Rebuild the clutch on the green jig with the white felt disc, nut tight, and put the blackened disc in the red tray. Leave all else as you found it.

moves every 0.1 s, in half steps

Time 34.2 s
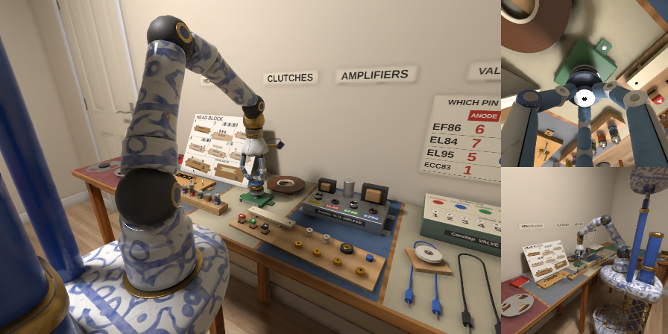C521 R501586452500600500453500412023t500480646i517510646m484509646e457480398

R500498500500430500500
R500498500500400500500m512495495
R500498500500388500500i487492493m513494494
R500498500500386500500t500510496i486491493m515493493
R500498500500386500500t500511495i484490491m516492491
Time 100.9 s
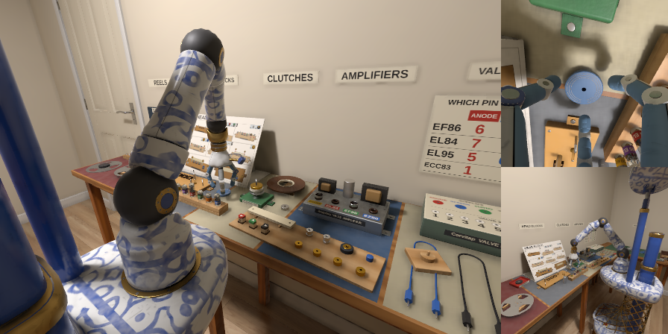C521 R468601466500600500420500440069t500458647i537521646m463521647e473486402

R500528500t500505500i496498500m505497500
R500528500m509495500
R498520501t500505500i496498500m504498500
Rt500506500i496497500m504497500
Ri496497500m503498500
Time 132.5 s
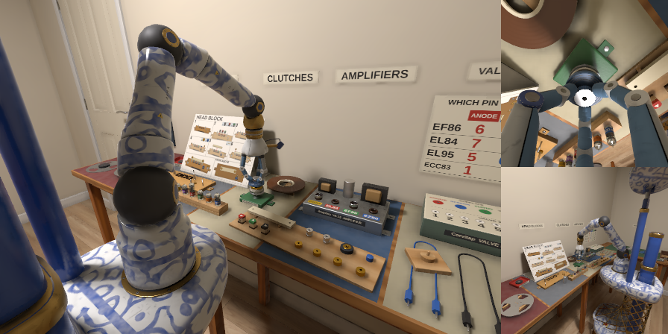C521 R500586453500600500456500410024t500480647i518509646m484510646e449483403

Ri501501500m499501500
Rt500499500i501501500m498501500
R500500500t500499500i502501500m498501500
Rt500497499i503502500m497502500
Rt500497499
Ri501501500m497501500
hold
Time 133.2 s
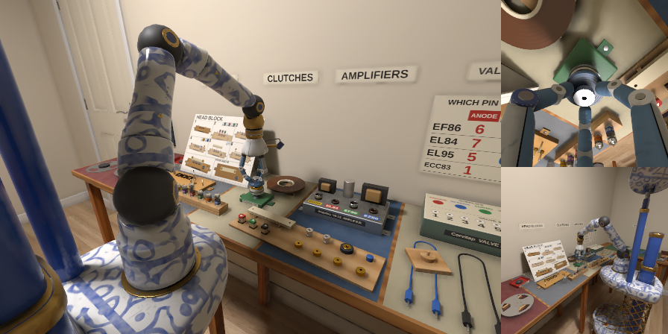C521 R500586452500600500456500410033t500475646i522512646m479513646e449483403

hold
Rm499500500
Ri500501500
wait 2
R500500500500458500500
R500500500500414500500
R502498499500396500500
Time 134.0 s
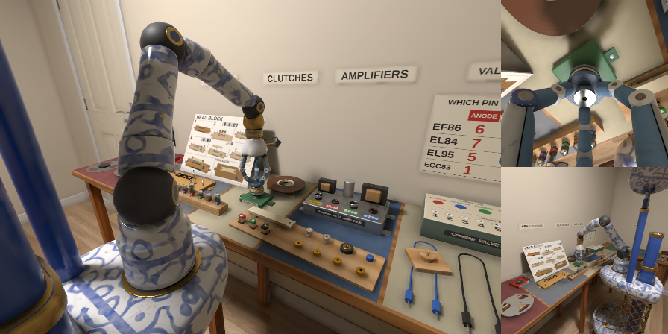C521 R501586452500600500495500400034t500475646i522513646m478513646e451482402

R502498499500394500500
R500498500500394500500
R500498500500392500500
R500500500500392500500
R500500500500394500500
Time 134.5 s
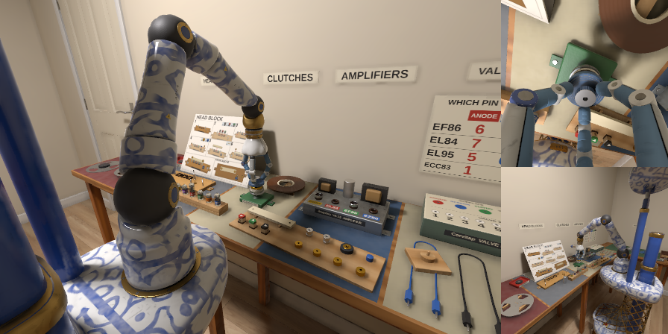C521 R501586452500600500580500440034t500475646i522513646m478513646e457480398

R500500500500394500500
R500500500500392500500
R502500499500394500500
R502498499500394500500
R500498500500396500500
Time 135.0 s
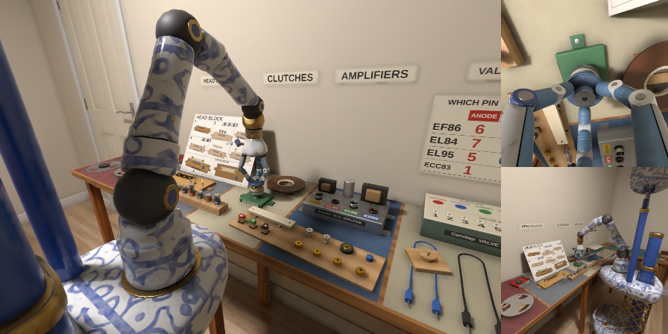C521 R501586452501600500594499534034t500475646i522513646m478513646e463479395

R500500500498394501500
R500500500498394501500
R500500500500394500500
R499500498500394500500
R500500500498394501500
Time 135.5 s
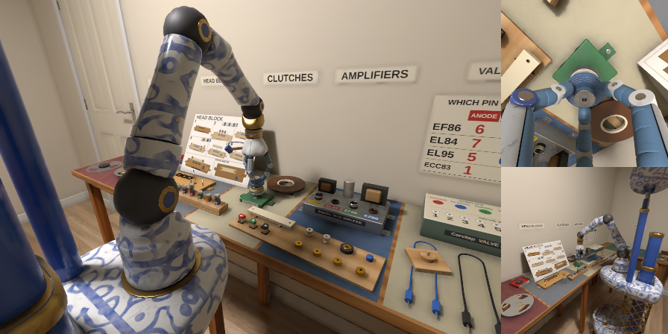C521 R501586452500600500524500597034t500475646i522513646m478513646e468478392

R500500500498392501500
R500500500500394500500
R500498500500394500500
R500498500500394500500
R500500500500394500500
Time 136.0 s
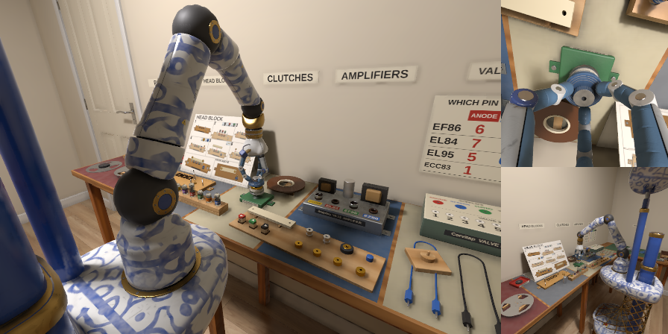C521 R501586452500600500433500574034t500475646i522513646m478513646e473478390

R499500498498394501500
R500500500498394501500
R502500499500394500500e515502494
R502500499500394500500
R500500500500394500500
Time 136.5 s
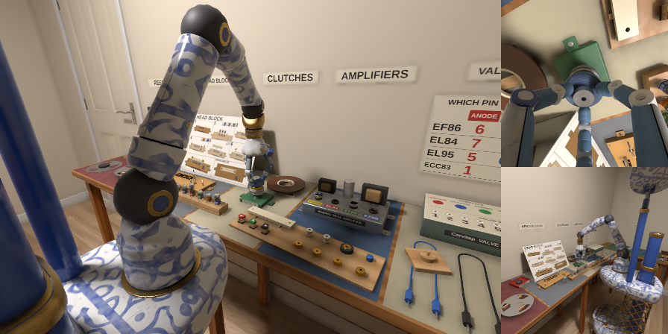C521 R501586452500600500401500486034t500475646i522513646m478513646e478479387

R500500500500394500500
R500500500500394500500t500501500i499499500m502499500
R500500500500392500500t500503500i497498500m504498500
R500500500500400500500
R500498500500438500500t500503500i497498500m504498500
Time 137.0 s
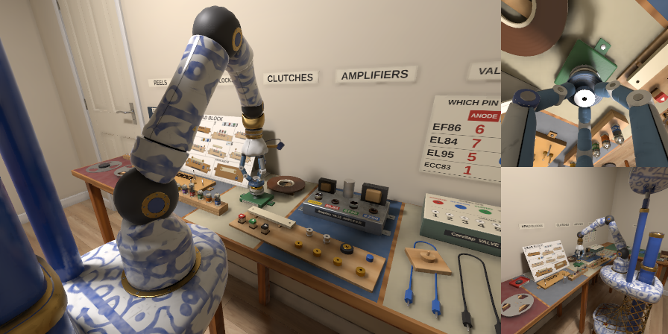C521 R501586452500600500452500412028t500478646i519511646m482511646e484480385

R500500500500478500500t500503500i497498500m504498500
R500500500t500503500i497498500
Rt500504501i501500500m500499500
Rt500503499i494496498m506496497
Rt500508496i488493494m513492493
R499500498500508500500t500513493i482489490m519489489
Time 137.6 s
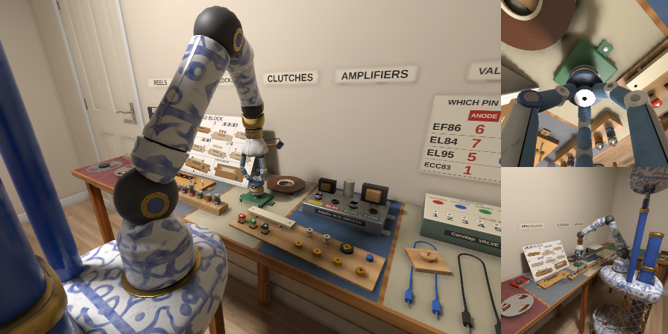C521 R501586452500600500455500411023t500480646i517510646m484509646e485481384

R500500500500546500500m518490490
R500500500500588500500t500512494i484491491m517491491
R500498500500610500500m516491491
R502498499500614500500
R502498499500612500500
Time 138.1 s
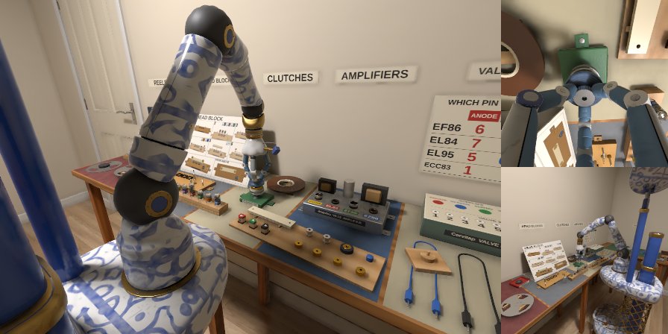C521 R501586452500600500403500475022t500480646i517510646m484509646e480479387

R501498497500614500500
R499498498502614499500
R499498498500614500500
R499498498500614500500
R499498498500614500500
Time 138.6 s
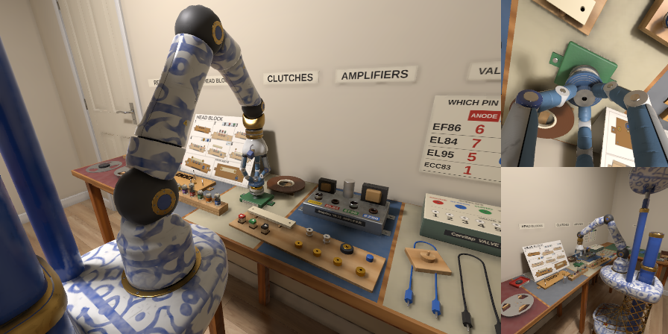C521 R501586453500600500430500571022t500480646i517509646m484509646e475479389

R499498498500614500500
R499498498500612500500
R499498498500614500500
R497498499500614500500
R497498499500614500500
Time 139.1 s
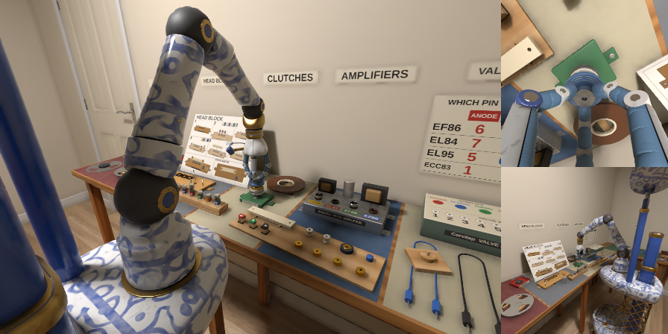C521 R501586452500600500526500597022t500481646i517510646m484509646e469478392

R497498499500614500500
R497498499500614500500
R497498499500614500500
R497498499500612500500
R497498499500614500500i484492491m516490491e472504512
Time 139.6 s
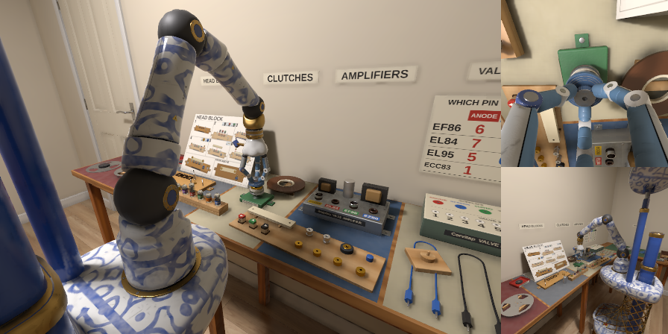C521 R501586452500600500597500526022t500481646i517510646m485510646e464479395

R498498501502614499500
R498498501502614499500
R498498501500614500500
R498498501500612500500
R498498501500614500500
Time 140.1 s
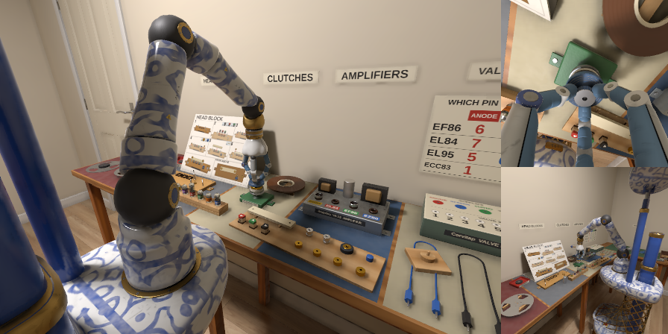C521 R501586452500600500571500429022t500481645i517510646m484509646e457480398

R498498501500614500500
R500498500500614500500
R500498500500614500500
R500498500500614500500
R500498500500606500500t500509496i487493494m512492494
